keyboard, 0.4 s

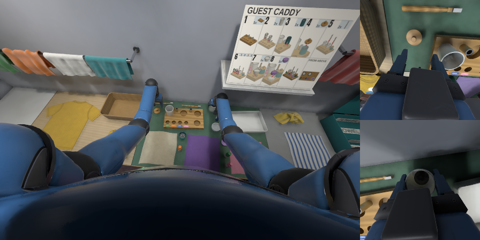R 283 834 593, 4 91 42, 100 -1 -7, 66. L -178 783 551, 0 100 0, 99 0 -15, 62. Base. Camera 902, 0 88 47, 100 0 0

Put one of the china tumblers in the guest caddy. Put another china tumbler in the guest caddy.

R> x6 L> a18 f1 w4 q4 x10
